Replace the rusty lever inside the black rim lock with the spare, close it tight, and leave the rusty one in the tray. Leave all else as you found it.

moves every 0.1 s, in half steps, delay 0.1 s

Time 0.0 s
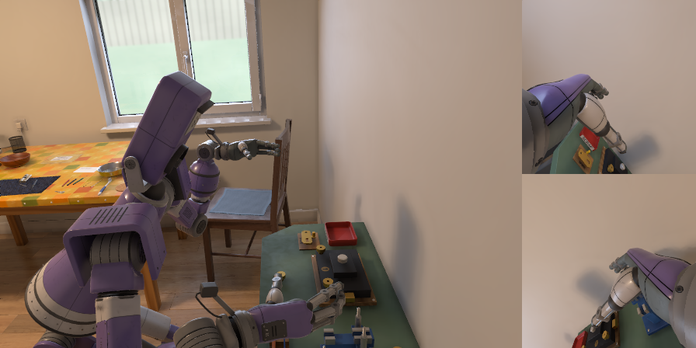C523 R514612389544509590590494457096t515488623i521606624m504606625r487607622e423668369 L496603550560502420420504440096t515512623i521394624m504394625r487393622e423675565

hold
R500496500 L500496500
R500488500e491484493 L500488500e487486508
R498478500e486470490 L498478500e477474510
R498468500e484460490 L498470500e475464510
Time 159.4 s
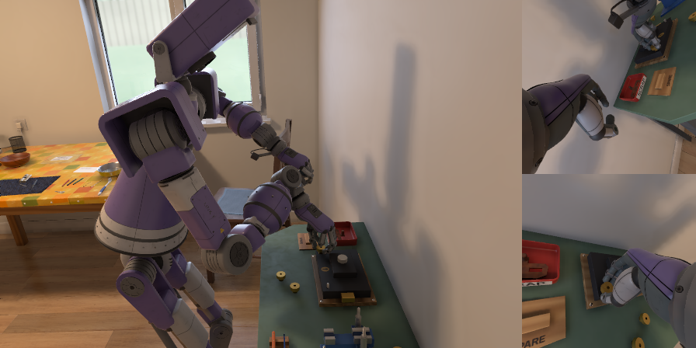C523 R534654482500600501574501433021t514528624i524563625m506564626r489543556e472626440 L530635551534594506429522567010t518471607i518436608m506456574r490459566e448567614

R498500500498446500500t501498500i500503500m500502500e503498437
R500500498500406500500t500497500i500504500m500504500
R500498498500390500500t500497500i500502500
R500496500500386500500m500504500r500499502e511464377
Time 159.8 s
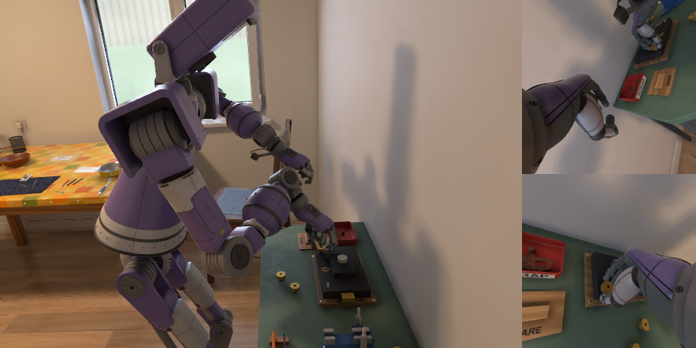C523 R534655482500600500590500456026t515526624i524568625m506567626r489543556e472625431 L530635551534594506429522567010t518471607i518436608m506456574r490459566e448567614

R500498500500386500500m500502500r500499505
R500500500500390502500i500501501r500499505
R500498498502388502500r500499506
R502498500502388502500m500499500r500499505
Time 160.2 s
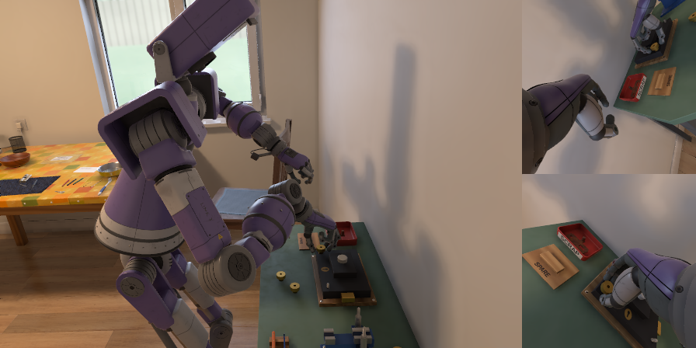C523 R533655482500600499594501534030t514525624i524569625m506570626r490542560e475616408 L530635551534594506429522567010t518471607i518436608m506456574r490459566e448566614

R502498498502392502500
R504498499502394500500
R504498499502394500500
R504498499502394502500
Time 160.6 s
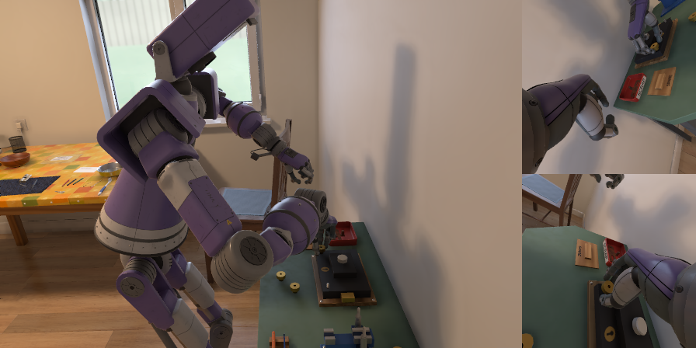C523 R533655482500600499541501591030t514525624i524570626m506570626r490540565e486602397 L530635551534594506429522567010t518471607i518436608m506456574r490459566e448566614

R504496501502392502500
R505496503502390502500
R503498504500390502500r500500501
R500500502500390500500
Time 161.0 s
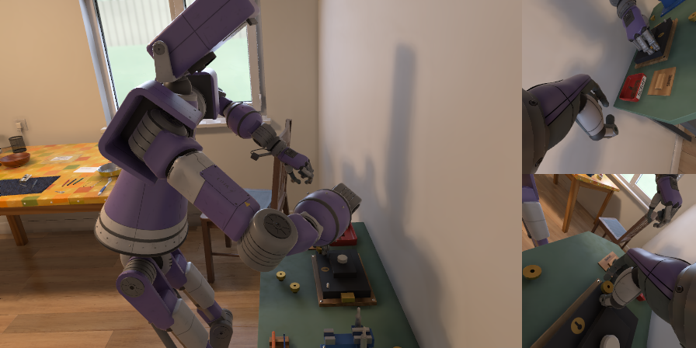C523 R534654482500600500465501594030t514525624i524570626m506570626r490541565e498596406 L530635551534594506429522567010t518471607i518436608m506456574r490459566e448567614

R500500502500388500500
R500500502498390500500t500503500i500495500m500496500
R503500504498390500500t500505500i500493500m500494500e540468599
R503500504498400500500
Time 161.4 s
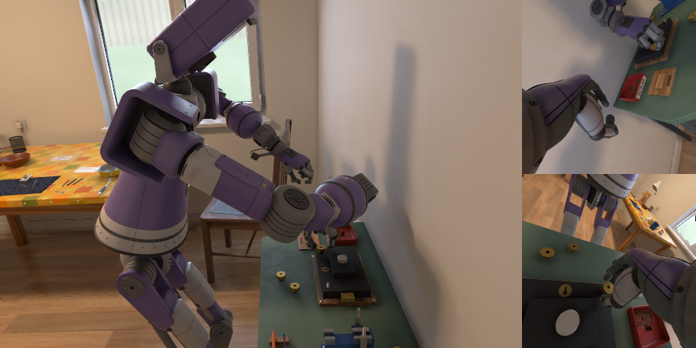C523 R534655482500600501408500540029t515525624i524569626m506569626r490541566e508592425 L530635551534594506429521567010t518471607i518436608m506456574r490459566e448567614

R500498502498438500500t500504500m500496499
Rt501507498i499495498m500496498r500500499
Rt502516495i498490497m500493497r500500497
Rt502521493i498489496m500492496
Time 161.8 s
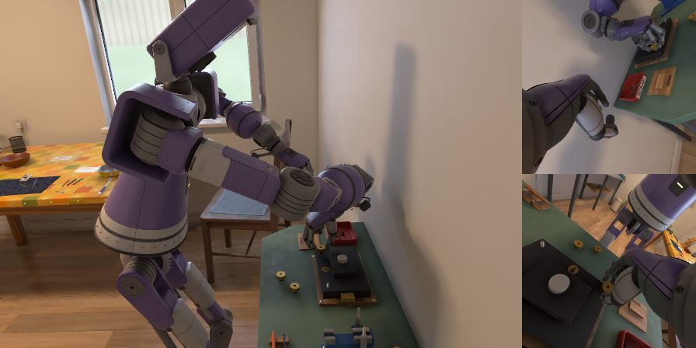C523 R534655482500600500400500494020t515529624i524564626m506564625r490541566e512589436 L530635551534594506429522567010t518471607i518436608m506456574r490459566e448567614

R500500500500510500500t502518494r500500497
R500500500500548500500t502519494i498489497m500491497r500500497
R500500498500588500500t502518494
R500500498500608500500m499492497r500500497e469522409
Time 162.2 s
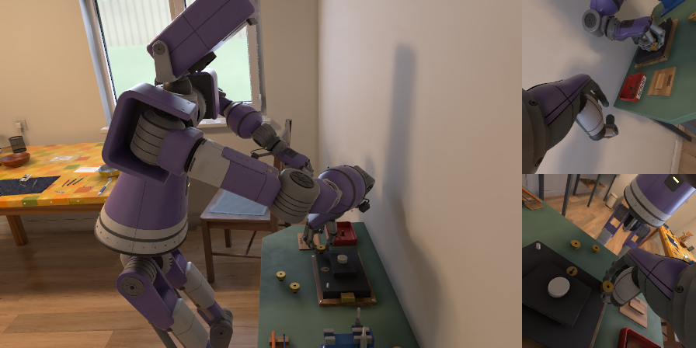C523 R534655482500600500400500508018t515530624i524563625m506563625r490541562e511590433 L530635551534594506429522567010t518471607i518436608m506456574r490459566e448566614

R500500498500610500500t502517495i499490497m499492497r500501497
R500500498502612500500t503515496i499491498m499493498
R500500498502612500500t503513497i499492498m500494498r500501497
R500500498502610500500t503512497i498493498
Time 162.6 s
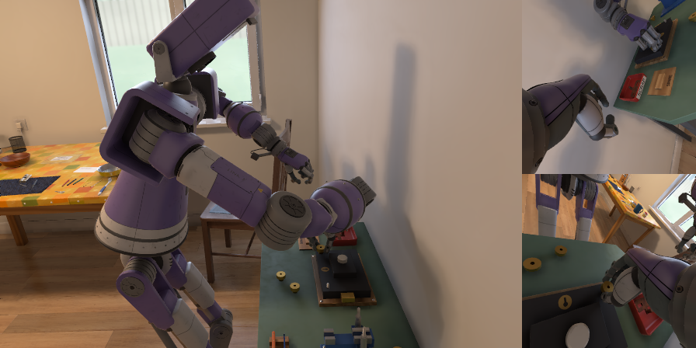C523 R534655482500600499435501576018t513530624i524563626m506563625r490541559e503595414 L530635551534594506429522567010t518471607i518436608m506456574r490459566e448567614

R500500498500610498500t503510497i498494498m500495498r500501498e445508425
R498500500500606498500t503507498i499495498m500496498e445514441
R498502500502604500500t503504499i499496499m500497499
R498502500502600500500t502506499i499495499r500500501
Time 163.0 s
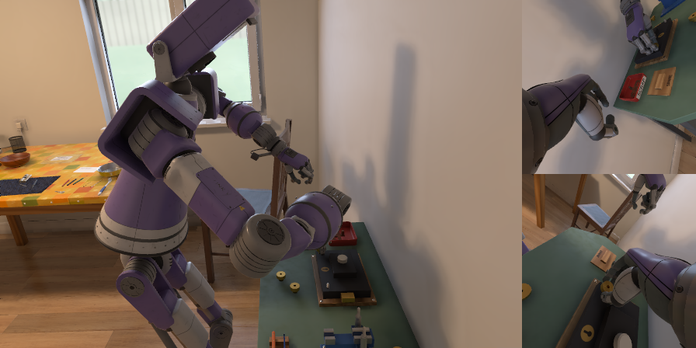C523 R534655482500600499509501600019t514530624i524563626m506564625r490542556e491598399 L530635551534594506429522567010t518471607i518436608m506456574r490459566e448567614

R498500500500604498500t503510497i499494498m500495498e440554506
R498500500500608498500
R498502500500612498500r500501499
R500500502500610498500i499493498
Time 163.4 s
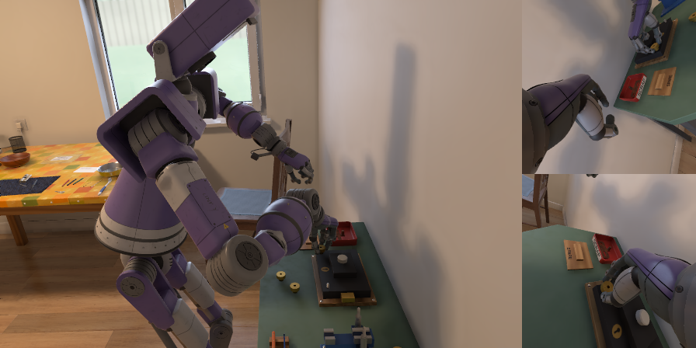C523 R534655482499600500575501567019t514530624i524563626m506564625r490543557e480608400 L530635551534594506429522567010t518471607i518436608m506456574r490459566e448567614

R500500502498612498500t503513497i498491498m500493498
R498500502498612500500t503516495i498491497m500492497e483554609
R498500502498612500500t502514496i498492498m500494498
R500500502498612500500t501506499i500497499m500498499
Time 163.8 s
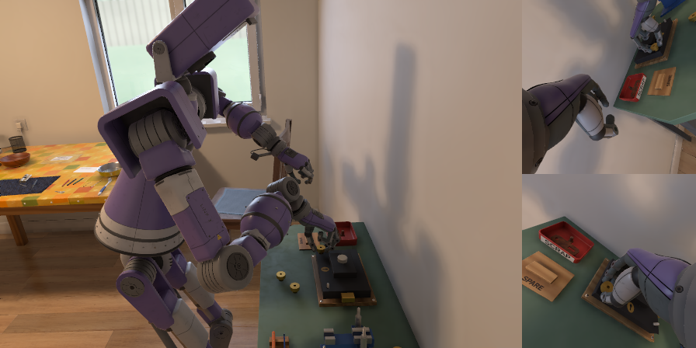C523 R534655482500600501600501493018t515530624i524563626m506563625r489543556e473622418 L530635551534594506429522567010t518471607i518436608m506456574r490459566e448567614

R498500502496608501500t500499500i500501500m500501500
R498500502496574501500i500502500m500502500e505502582
Rt501499500i500503500m499502500
R497502496498470500500t501498500i500502500m499501500
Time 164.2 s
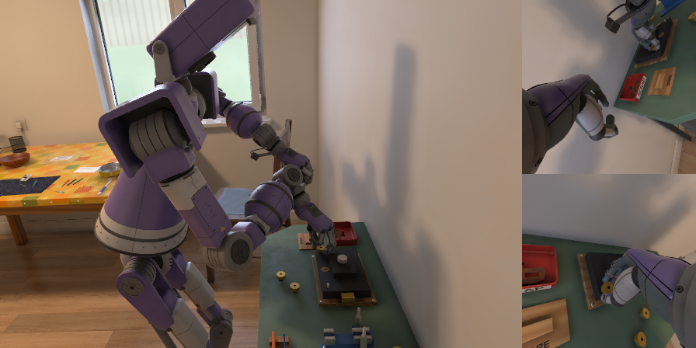C523 R534654483500600501571500430022t514528624i524564626m507566626r489543556e472625441 L530635551534594506429522567010t518471607i518436608m506456574r490459566e448567614

R498500498498422500500t501496500i500504500m499504500
R498500498498396500500m500505500e502486385
R500500500500390502500t500498500i500503500r500500501
R498498500500388502500i500502500r500498504
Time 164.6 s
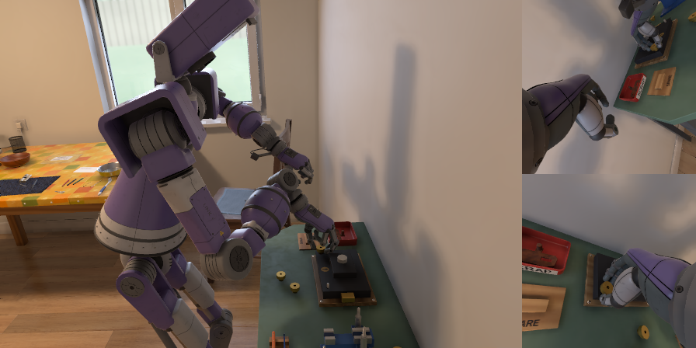C523 R534655482501600500594499466029t515525624i524568626m506569625r489543556e473624427 L530635551534594506429522567010t518471607i518436608m506456574r490459566e448567614

R498498500500386500500r500499505e521444388
R498500498500386500500r500499505
R500500498500386502500r500499505
R500500500502390502500r500499504
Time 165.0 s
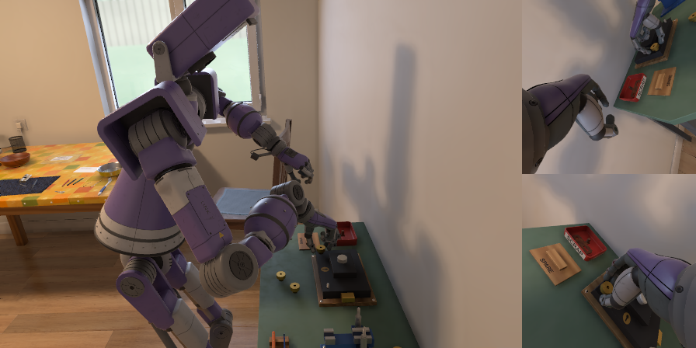C523 R534654482500600499590500544031t514524624i524570626m506570625r490542561e477614405 L530635551534594506429522567010t518471607i518436608m506456574r490459566e448566614

R502498500502390500500r500499504
R502498498502394500500
R504500497502398502500e562448510
R504500499500398502500
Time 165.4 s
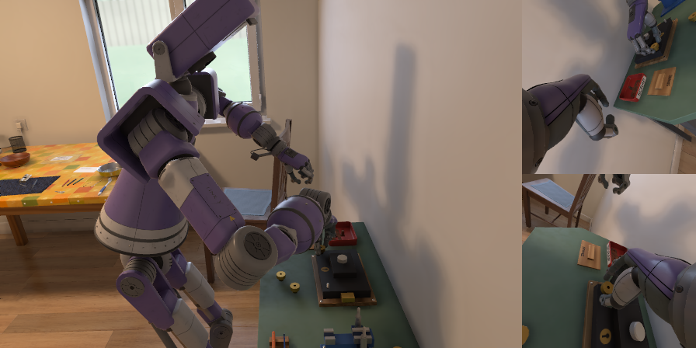C523 R533654482500600499533501594031t515524624i524570626m506570625r490541566e488600397 L530635551534594506429522567010t518471607i518436608m506456574r490459566e448567614

R502498502500392500500
R500498502502388500500
R500500502500386500500
R500500502500388500500
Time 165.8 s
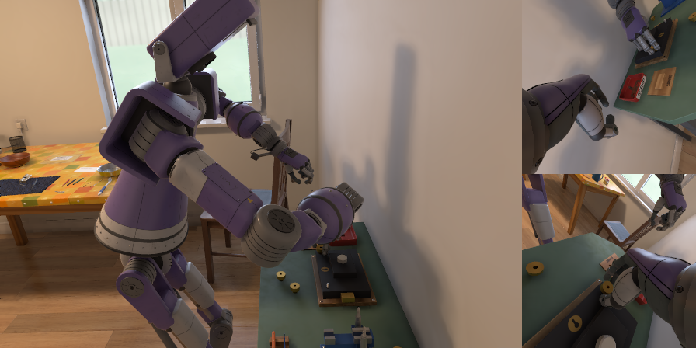C523 R534654482500600500459500591031t515524624i524570626m506570625r490541566e500595407 L530635551534594506429522567010t518471607i518436608m506456574r490459566e448567614

R500500502498388502500t500499500e552470600
R500502502498388500500t500504500i499494499m500496500
R502502502498388500500i499494500e534468598
R500502500498412500500i500495500m500496500
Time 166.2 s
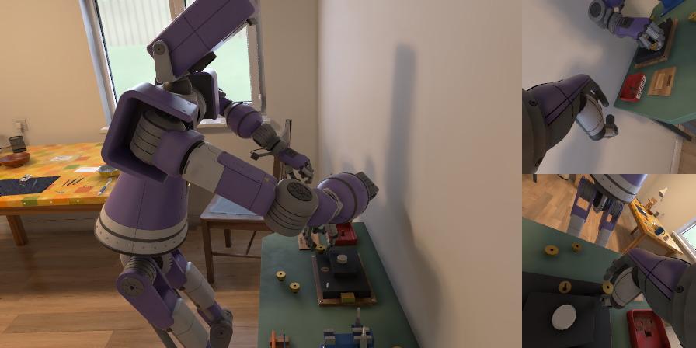C523 R534655482500600500406500533029t515525624i524568625m506569625r490541566e510590427 L530635551534594506429521567010t518471607i518436608m506456574r490459566e448566614

R502498500498454500500t500503500i500497500m500496500
Rt501504499m500498499
Rt502515496i499492498m500494498r500500497
Rt502522493i498489496m500491496
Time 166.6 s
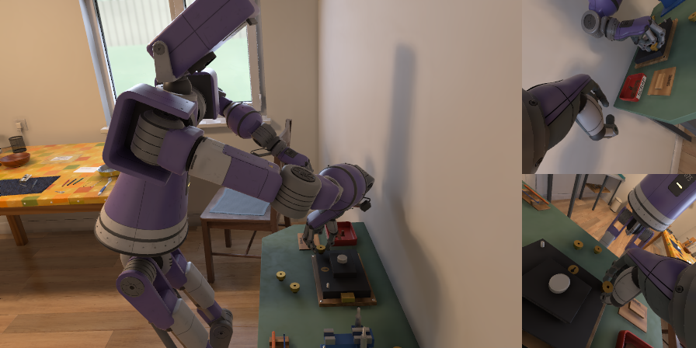C523 R534655482500600500400500494021t515529624i524565626m506565625r490541566e513587436 L530635551534594506429522567010t518471607i518436608m506456574r490459566e448567614

R500502500500524500500t502520493i498489496
R500502498500566498500t502520493i498487496m500491496r500500497
R498500498500598498500t502519494m500491497
R500500498500608500500t502520493r500500497e468520403
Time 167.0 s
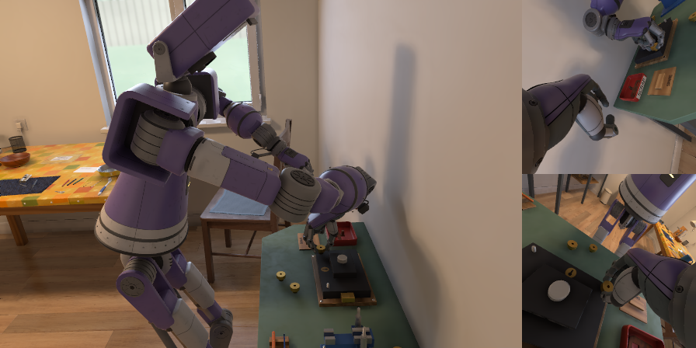C523 R534655482500600500401500515018t515531624i524563625m506563624r490541563e512588432 L530635551534594506429522567010t518471607i518436608m506456574r490459566e448566614

R500500500502610500500t503522492m500490496r500501497
R500500500502610500500
R500500498502612500500t504519494i498490497m499491497r500501497e445512407
R500502498502612500500t504517495m499492497
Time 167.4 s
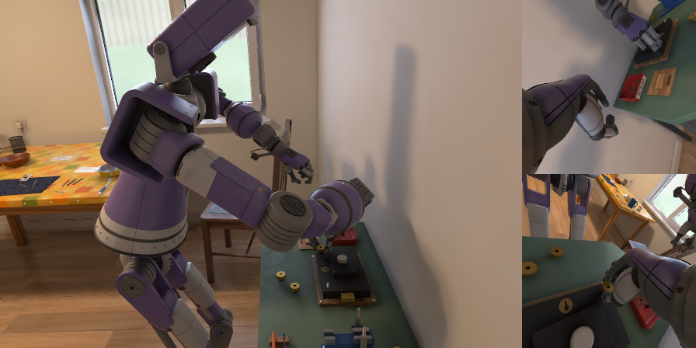C523 R534655482500600499442501581017t513531624i524563625m507563624r490542559e503593412 L530635551534594506429522567010t518471607i518436608m506456574r490459566e448566614

R498502500502610500500t504515495i498491497m499493497r500501498e442512433
R496502503502610500500t504514496m500494498e427546458
R498500502502608500500t503513496i499492497r500501499e414578488
R498500500500610500500i499493498
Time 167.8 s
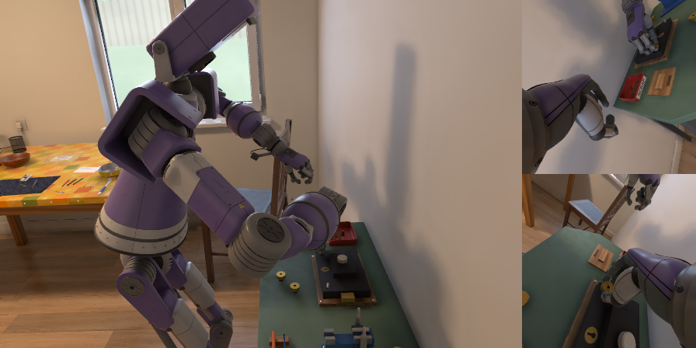C523 R534655482500600500518500598018t514530624i524563625m506563624r490543556e491597398 L530635551534594506429522567010t518471607i518436608m506456574r490459566e448567614

R498502500500614500500t504515496e430576532
R500502502500610500500i498492498
R500502500500610500500
R500500502498612500500
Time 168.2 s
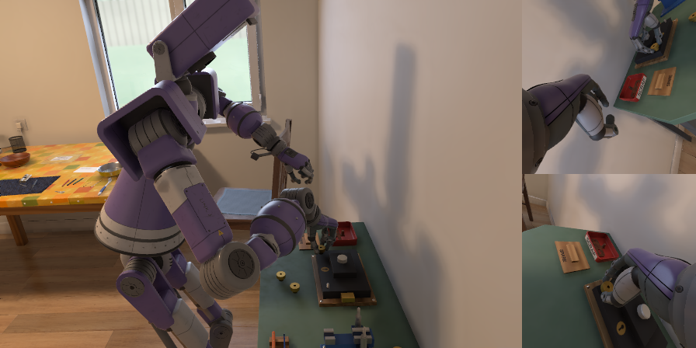C523 R534655482500600501583500556018t514530624i524563625m506564625r490543556e476613403 L530635551534594506429522567010t518471607i518436608m506456574r490459566e448566614

R500500502498612500500
R500502500498614500500t505514496e484542621
R500502500496614501500t507513497i499494498
R500502500496612501500t508512497i499495498m499495498
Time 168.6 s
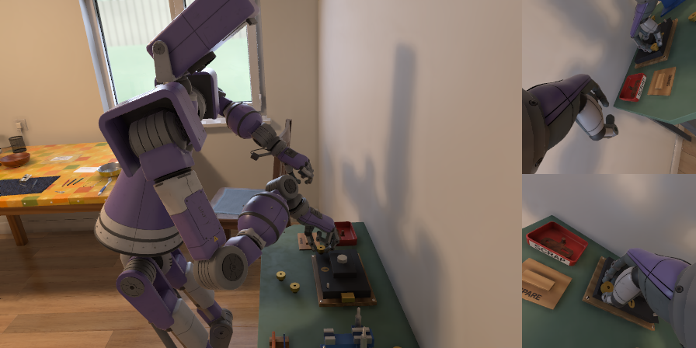C523 R534655482500600502598500479018t511530624i524562625m506564625r490543556e469625425 L530635551534594506429522567010t518471607i518436608m506456574r490459566e448567614

R498500500498586500500t509511497
R496502503498544500500t510511497i499496499m500498499
Rm500496499
Rt507513496i498494498m500494498
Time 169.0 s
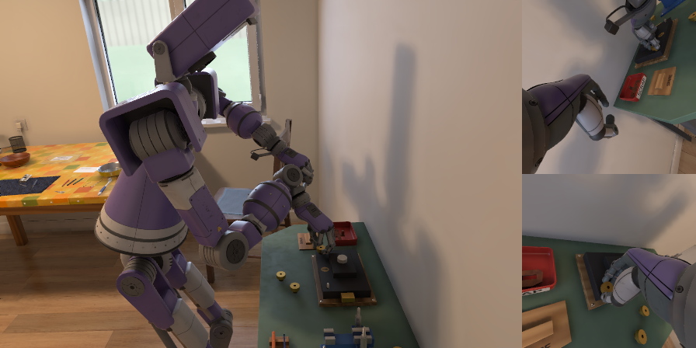C523 R534655483501600500570500428018t513530624i524562625m506564625r490543556e469627444 L530635551534594506429522567010t518471607i518436608m506456574r490459566e448567614

R500502500500500502500t507514496i498492497m499492497
R500502500500498502500t503507499i499496499m500496499
R500502500500496502500t500499500i500500501m500501500
R498502498500492502500i500501500e504500485
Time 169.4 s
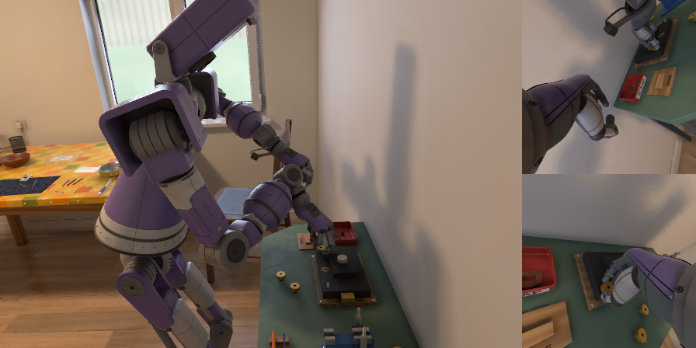C523 R534655483501600500569500428018t514530624i525562625m506564625r490543556e469627444 L530635551534594506429522567010t518471607i518436608m506456574r490459566e448567614

R498502500500488500500t500499500i500502500m500502500
R500502500500464500500t500498500i500502499m500503500
R500500500500428502500t500497500i500503500m500504500
R500500500500400502500t500496500i500504500m501506501e501488389
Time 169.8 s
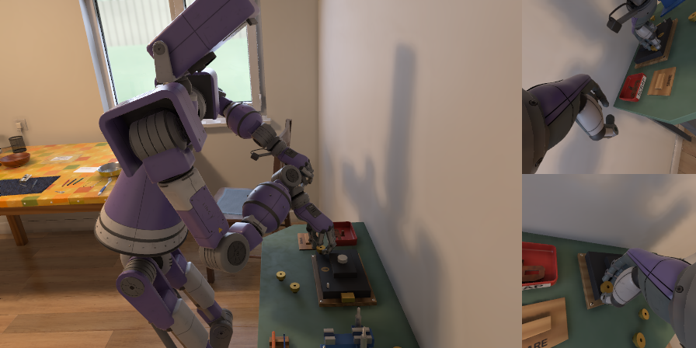C523 R534655482501600499578499438022t514528624i525565626m506565625r490543556e470627440 L530635551534594506429522567010t518471607i518436608m506456574r490459566e448567614

R500498498502392500500i500504500r500499502
R500498498502390500500t501498500i499503500m500501500r500499505
R500500500502388502500r500497506e525448386
R500500500502388502500t501505500i499495500m500495500r500498508
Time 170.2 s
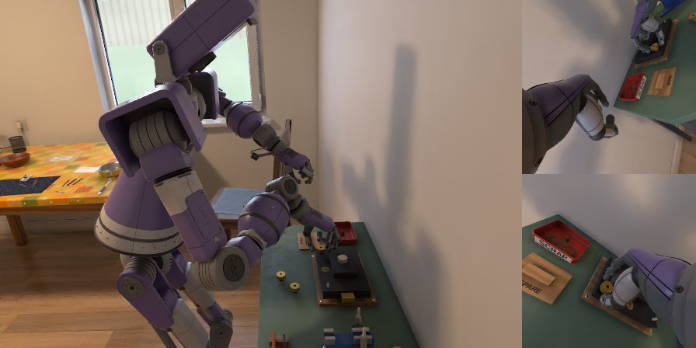C523 R534655482500600499600500507031t514525624i525569625m507571625r490542558e471622417 L530635551534594506429522567010t518471607i518436608m506456574r490459566e448566614

R500500500502388502500t501505500m500495500
R502498500502412500500i500494500m500495500
R502498500504458499500t500501500i500499500m500498500
R500498500t501509497i499495498m500496498r500500499
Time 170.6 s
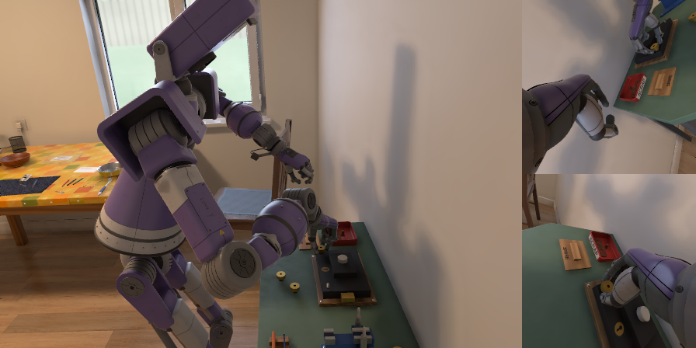C523 R534655482500600499569501572022t515529624i524566626m506566625r490540566e479610401 L530635551534594506429522567010t518471607i518436608m506456574r490459566e448566614

Rt502522492i498489496m499490495r500500497
Rt503528489i498485495m499487494
R500498502500524500500t503527489i498485495m499487494r500500497
R500498502500568500500t504528488m500486494r500500497
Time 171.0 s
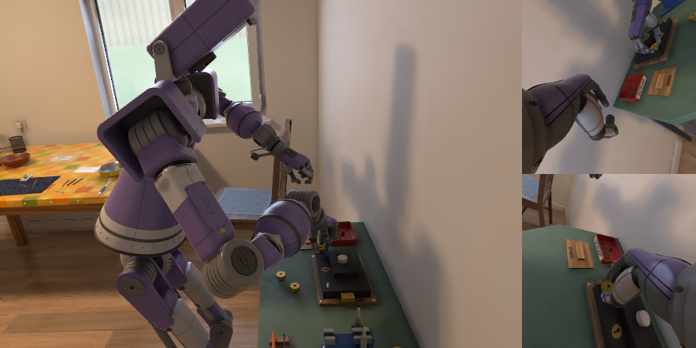C523 R533655482500600500565500576018t515532623i524564625m506564624r490540563e479609400 L530635551534594506429522567010t518471607i518436608m506456574r490459566e448567614

R500498502500602500500t504529488i497484495m500486494
R500498502500616498500i497485495r500501497e462566592
R500498502498618498500t505526490i497486496m499487495
R502498500498618500500t506522492i498489496m499489496r500501497
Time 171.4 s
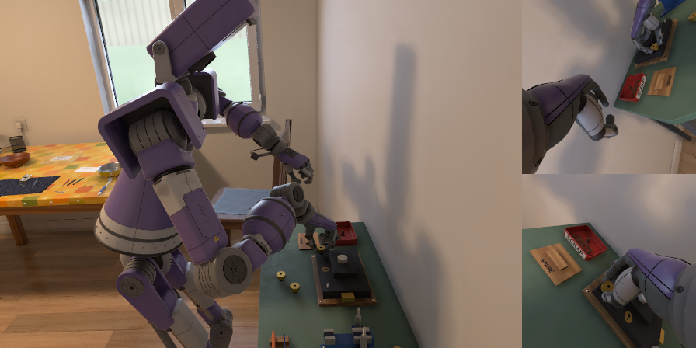C523 R533655482500600500597500524017t512532623i524563625m507564625r490540560e472620412 L530635551534594506429522567010t518471607i518436608m506456574r490459566e448567614

R502498498500618500500t508519494i498491497m499490496e492528628
R500498500498616498500t510515496i498493498m500493498r500501498
R498500502498590498500t510512497i498495498m500495498r500501498
R498502500498546500500t511511498i499497499m500496499
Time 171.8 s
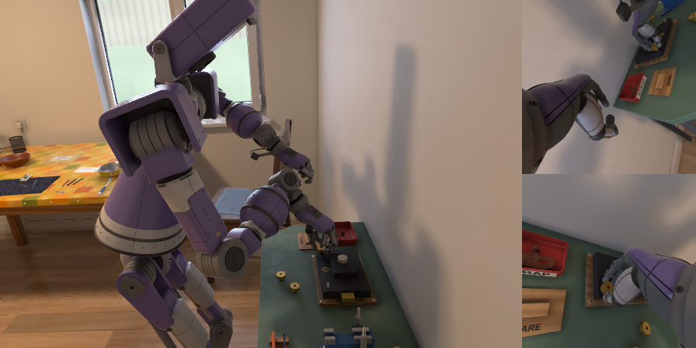C523 R534655483500600501582500443018t510531623i524562625m506564625r490542557e469627438 L530635551534594506429522567010t518471607i518436608m506456574r490459566e448566614

Rt511509498r500501499
R498502498t506511497i499495498m499493497
Rt505513496i498494498
R500502500500498502500t502506498i499497499m500496498
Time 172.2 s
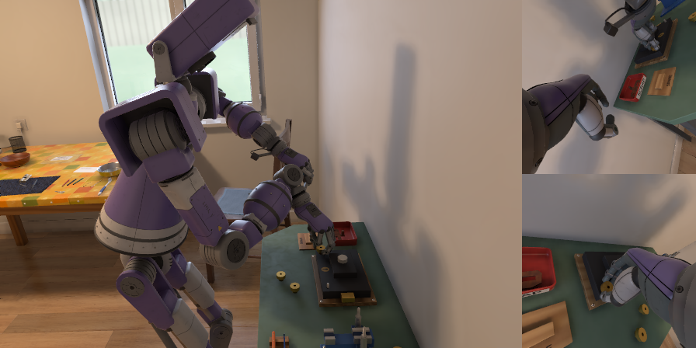C523 R534655483501600500569500427019t515531624i524563625m506565625r489543556e469626445 L530635551534594506429522567010t518471607i518436608m506456574r490459566e448567614

R500502500500494500500t499500500i500499500m501501500
R500500498500490500500t500499500i500501500
R500502500500488500500t500498500i500502500m500503501
R500502500500466500500t500498500i500502500m500503501e502500459
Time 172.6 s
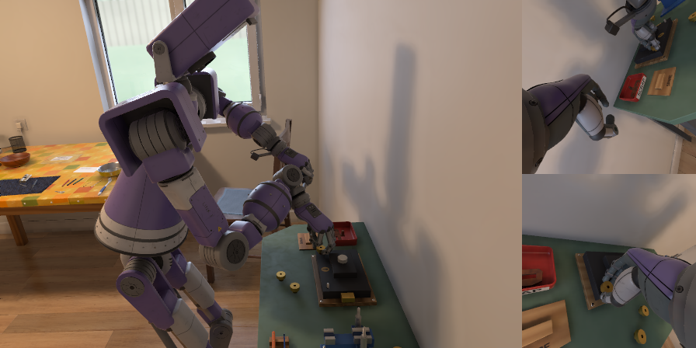C523 R534655482500600500572500430021t515529624i525564625m506565625r490543556e469627443 L530635551534594506429522567010t518471607i518436608m506456574r490459566e448567614

R500500500500428500500t500497500i500502500m500505501
R502500500500398502500t500497500i500503500m501507500
R500498500500390502500t500497500r500499501e508474380
R500498500502388500500i500502500m500501500r500498505
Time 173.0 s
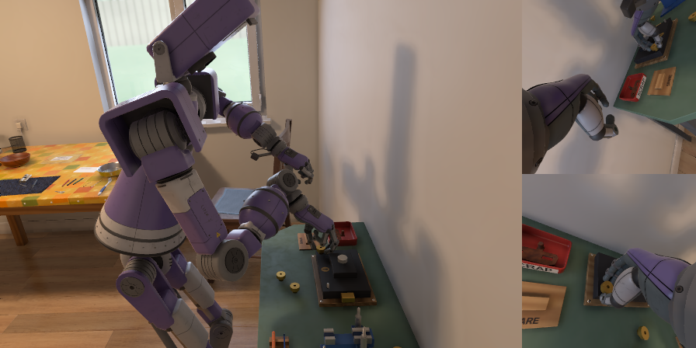C523 R534655482500600499594500467027t515526624i524567625m506569626r490543556e469626430 L530635551534594506429522567010t518471607i518436608m506456574r490459566e448567614

R500498500502390500500r500499505
R500500500502390502500t500504500i499496500m500495500r500498509
R500500498502388502500m500495500
R502500498504412499500i499495500m500495500e542438440
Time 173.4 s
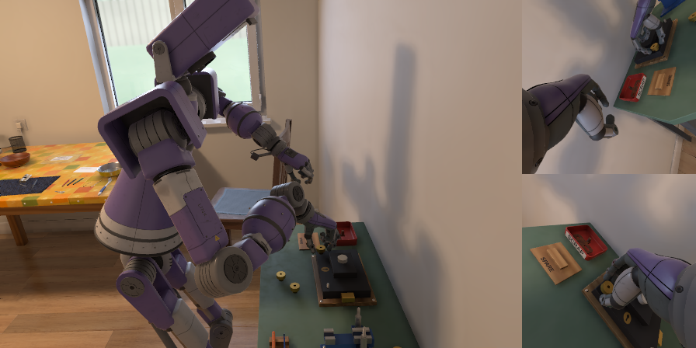C523 R533655482500600499590501545029t515525624i524568625m506570625r490541562e474616407 L530635551534594506429522567010t518471607i518436608m506456574r490459566e448567614

R502496498504456499500t500503500m500495500
R500498500t500499500i500499500m500499500
Rt501512497i499493498m500494497r500500499
Rt502523492i498487496m499488495r501500497
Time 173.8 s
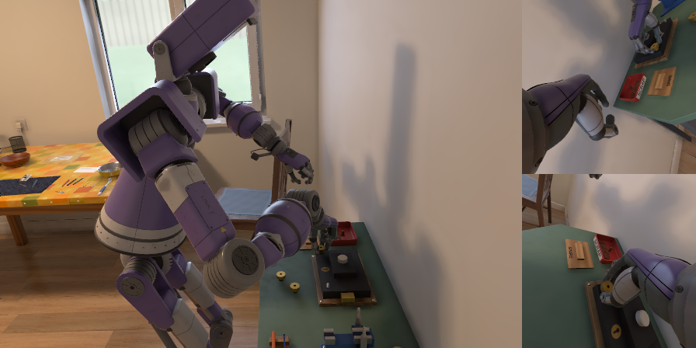C523 R534655482500600500565500576022t515529624i524565626m507565626r490540566e479608399 L530635551534594506429522567010t518471607i518436608m506456574r490459566e448567614

R500500500500524500500i499489496m499489495
R498500502500568500500i499488496m499489495r500500497
R498498502500602500500m500489496r500500497
R500498500500612500500t506522493r500500497
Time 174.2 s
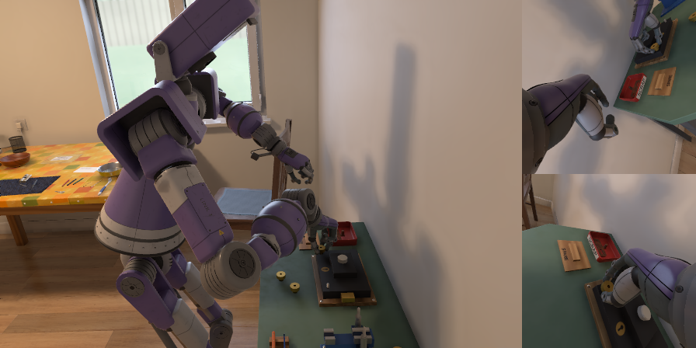C523 R533655482500600500580500560017t512531623i524563625m506564625r490540563e476613403 L530635551534594506429522567010t518471607i518436608m506456574r490459566e448567614

R502498500500618498500t510522492i497490497m499486494r500500497
R502498500498618498500t513521493r500501497e484544621
R500498502498616500500t515517495i497491497m499491496
R499498506500614500500t515513496i498492497m501497499r500501498
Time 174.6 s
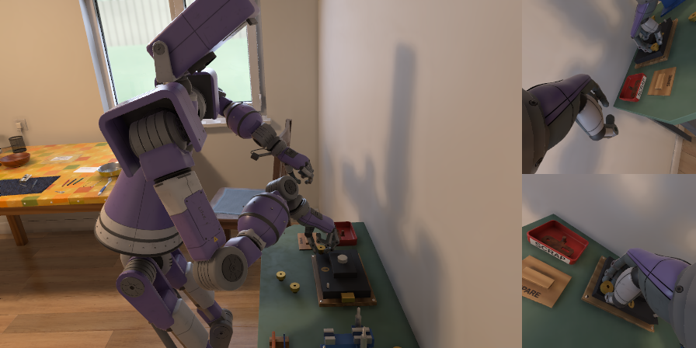C523 R534655482500600500598500481014t507533622i524563625m505560623r490540559e469625424 L530635551534594506429522567010t518471607i518436608m506456574r490459566e448567614

R499498508498590500500t516511497i498493498m501501501r500501498
R499500508498548500500t514508498i499495498m500501501
Rt514506499r500501499
Ri498492498r500501499
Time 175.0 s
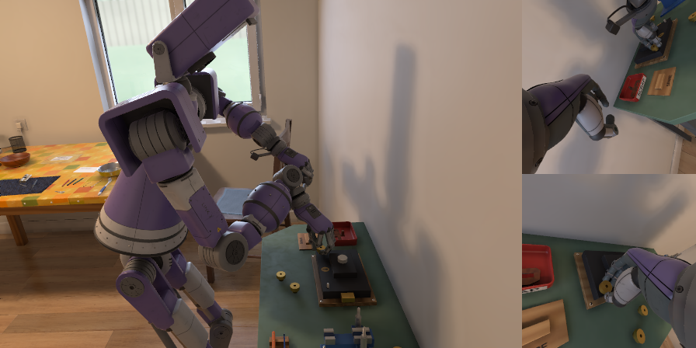C523 R533655482500600500569500428016t510532623i524564625m506562624r490542557e469627444 L530635551534594506429522567010t518471607i518436608m506456574r490459566e448567614

Rt511512497i498490497m500496498
Rt506506499i499495499m500498499
Rt499500500i501500500m500500501r500499501
Rt500499500i500501500m500501501
Rt500499500i500502500m500502500
Rt501498500i500503500m500502500
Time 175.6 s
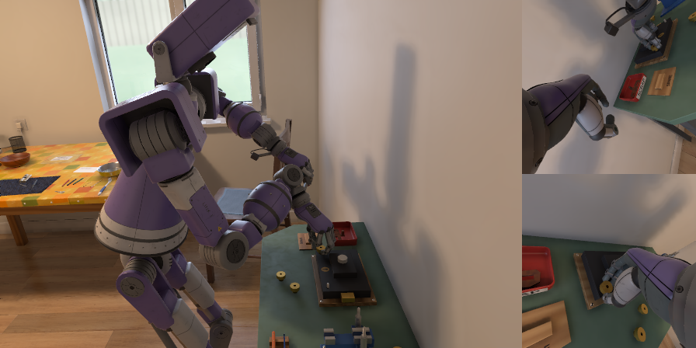C523 R533655482500600500569500427020t510530623i525565625m506563625r490542557e469627445 L530635551534594506429522567010t518471607i518436608m506456574r490459566e448567614

Rt501498500i500503500m500503500
Rt502494500i500505500m500507500r500499503
Rt503495501i499503500m500508500r500499505
Rt503496501m501508500r500499506
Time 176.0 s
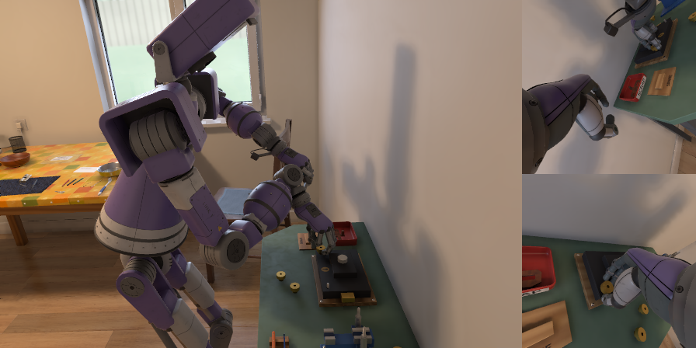C523 R533655483500600500569500427029t512525624i524570625m506568625r490541558e469627445 L530635551534594506429522567010t518471607i518436608m506456574r490459566e448567614

Rm501506500r500500506
R502492500r500500504e507498495
R502474500t501499500e505498503
R494466489500484500500m500501501r500500501e488504489
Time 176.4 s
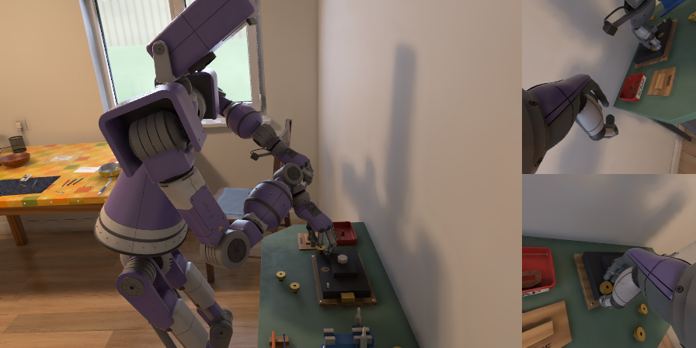C523 R534653482500600500569500427035t514523624i524571625m507574625r490540565e470626445 L530635551534594506429522567010t518471607i518436608m506456574r490459566e448567614

R480474474500456500500m500498501e474510443
R470490458500434500500m500497500e467506395
R465496450500420500500e463496366
R463498449500414500500m500498500e461478352
